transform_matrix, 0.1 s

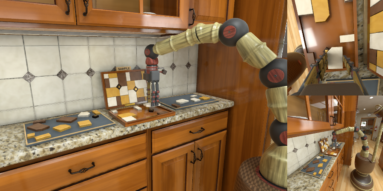R 674 4 64, 0 1 -100, 92 -40 0, 54. Base. Camera 39 847 351, 62 -75 -23, -77 -63 -2
matrix: 0.396 0.918 0.001 0.674 0.918 -0.396 0.010 0.004 0.010 -0.003 -1.000 0.064; gripper: 0.054
base: 0.000 0.000 0.000

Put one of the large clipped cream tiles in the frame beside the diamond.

matrix: 0.340 0.941 0.004 0.670 0.941 -0.340 0.002 -0.010 0.003 0.003 -1.000 0.061; gripper: 0.049
